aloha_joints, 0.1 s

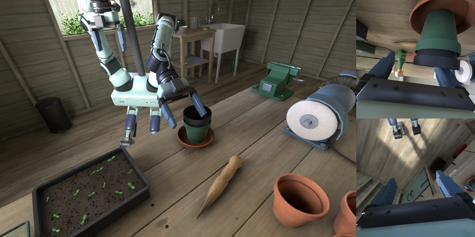R joints -53 31 1 44 -23 113 44, 292 58 253, 0 0 -100, 0 100 0, 94. L joints -11 21 -17 78 -72 35 74, 555 388 112, 65 51 -56, -61 80 2, 94. Torso joints 203. Camera 979 424 411, -81 -13 -58, -13 99 -4
[-0.199, 0.369, -0.294, 1.358, -1.263, 0.605, 1.293, 1.00, -0.922, 0.544, 0.011, 0.768, -0.395, 1.972, 0.769, 1.00, 0.203]

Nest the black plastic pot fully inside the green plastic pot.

[-0.212, 0.353, -0.295, 1.376, -1.271, 0.615, 1.300, 1.00, -0.922, 0.544, 0.011, 0.769, -0.395, 1.972, 0.769, 1.00, 0.203]
